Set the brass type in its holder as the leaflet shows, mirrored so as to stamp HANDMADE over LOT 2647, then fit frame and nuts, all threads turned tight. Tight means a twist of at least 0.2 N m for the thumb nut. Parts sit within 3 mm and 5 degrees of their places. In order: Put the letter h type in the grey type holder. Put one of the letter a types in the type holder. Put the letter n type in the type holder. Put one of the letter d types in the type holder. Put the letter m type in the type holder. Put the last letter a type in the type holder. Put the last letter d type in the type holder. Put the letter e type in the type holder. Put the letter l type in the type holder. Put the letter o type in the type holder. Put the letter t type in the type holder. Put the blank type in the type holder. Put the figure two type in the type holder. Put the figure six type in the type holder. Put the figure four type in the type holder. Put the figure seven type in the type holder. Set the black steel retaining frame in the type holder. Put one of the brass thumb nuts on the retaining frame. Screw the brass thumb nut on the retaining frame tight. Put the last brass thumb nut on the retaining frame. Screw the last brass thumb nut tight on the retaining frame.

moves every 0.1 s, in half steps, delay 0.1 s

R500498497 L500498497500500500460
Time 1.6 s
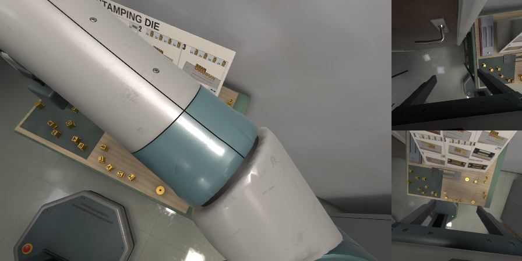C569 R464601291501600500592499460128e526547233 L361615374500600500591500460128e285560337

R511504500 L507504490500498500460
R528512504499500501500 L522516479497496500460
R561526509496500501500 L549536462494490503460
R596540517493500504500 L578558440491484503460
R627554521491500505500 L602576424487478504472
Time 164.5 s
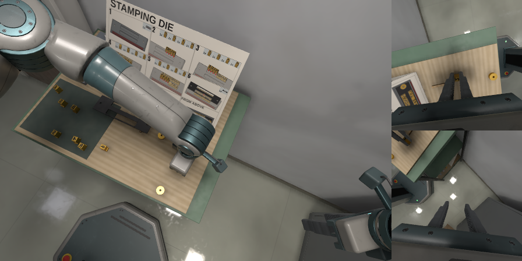C569 R586631241500600500598500518050e588574156 L509672284500600500451500413015e435575316

L497454500
L493444502
L482438511500494500500e482460508
L463440525500486500500e465458517
L434446550499472501500e433460533
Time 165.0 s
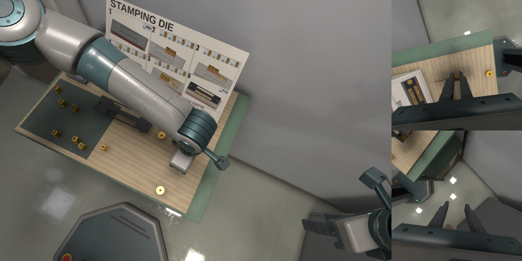C569 R586631241500600500598500518050e588574156 L508663285500600500452500412015e432569317

L405454573497460500500e401464547
L383464590496452502500e374470555
L370474598496448502500e363476553
L365484601496444502500
L365492601496444502500
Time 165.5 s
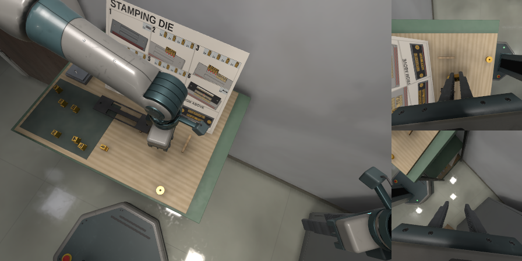C569 R585631241500600500598500518050e588575156 L489656301500600498479498402015e408562327

L365496601496444502500
L363498602496444502500e352500523
L361498602496444502500e352500515
L361498602496442502500e354502506
L362498601496442502500e356506499
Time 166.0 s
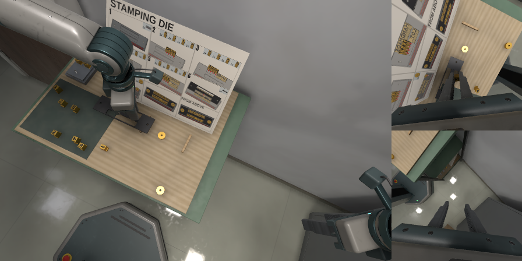C569 R586631241500600500598500518050e588575156 L465655319501600495514495401015e383562332

L363500602496444499500e362510492
L369498611496444499500e375512487
L377498617497444500500e389514484
L394498631497444500500e417516486
L410500643499444499500e446518490
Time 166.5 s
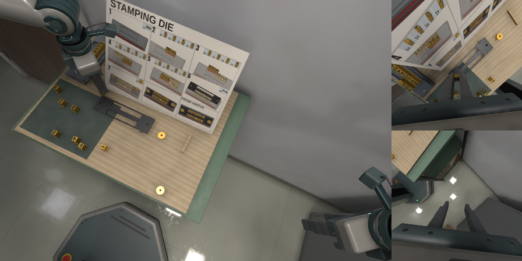C569 R585631241500600500598500518050e588575156 L439655340504600493550492414015e356564330

L426502652499444499500e476518497
L437504658500442497500e497524503
L444508656500444497500e517526508
L450512647500448497500e529532510
L459518623500456497500e536532512
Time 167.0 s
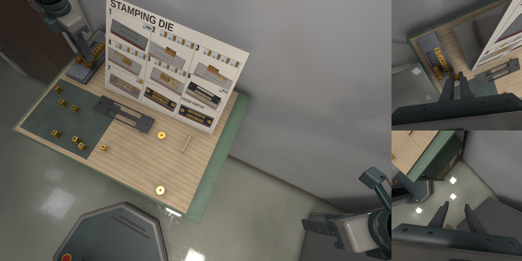C569 R585631241500600500598500518050e588575156 L424656370508599493579489440015e349568329

L469520592501466499500e533528509
L481516556e529518508
hold
hold
hold
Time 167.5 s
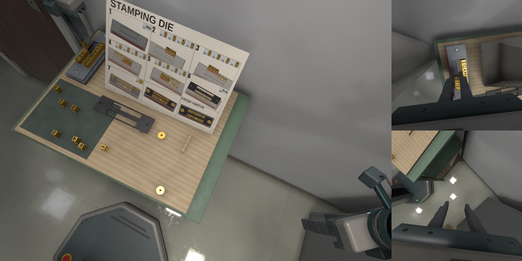C569 R585631241500600500598500518050e588575156 L418659388511599494590488458015e354572331

hold
hold
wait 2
L500510500
L500520500
L499530501
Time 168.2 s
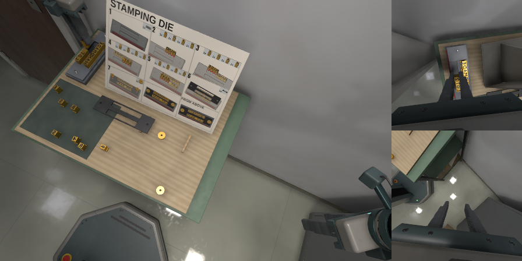C569 R585631241500600500598500518050e588575156 L419661388511599495590488458015e355573331

L499530501
L499524499
L499516499
L496510499
L494506500
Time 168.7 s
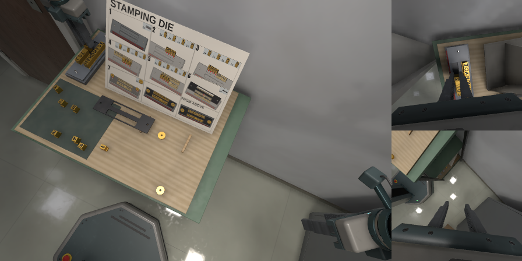C569 R585631241500600500598500518050e588575156 L419665389511599495590488458015e355575331

L494502500
L494502500
L496502499504498507500
L496504499507498512500
L497506497509500517500
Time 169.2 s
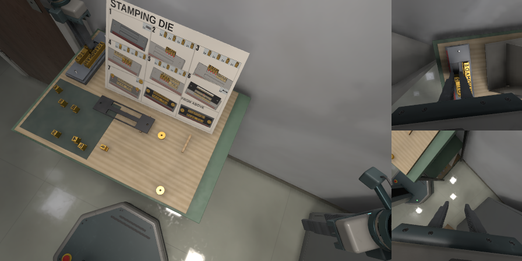C569 R586631241500600500598500518050e588575156 L418666389509600496591491459015e356576332

L498506496508500518500
L497506492506500514500
L495504490
L496502493
L496502496
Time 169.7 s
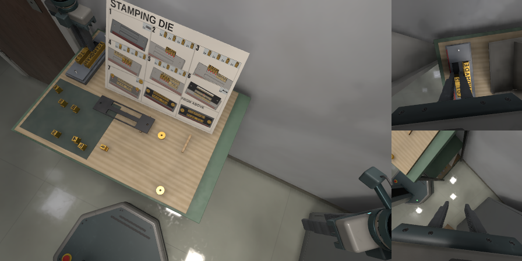C569 R586631241500600500598500518050e588575156 L418668388500600500591500459015e359574332

hold
hold
L499498499500500500500
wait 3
L499498499500500500510
L497500497500500500506
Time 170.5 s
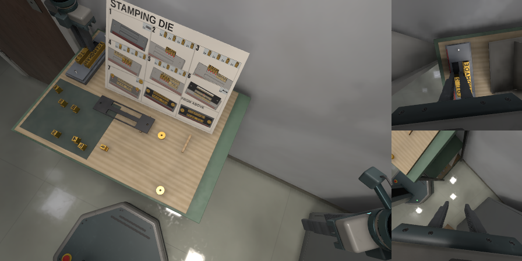C569 R585631241500600500598500518050e588575156 L418668388500600500591500459015e358574332

hold
hold
L499496499
L499484499
L497468497500500500504
L498462482499500501500
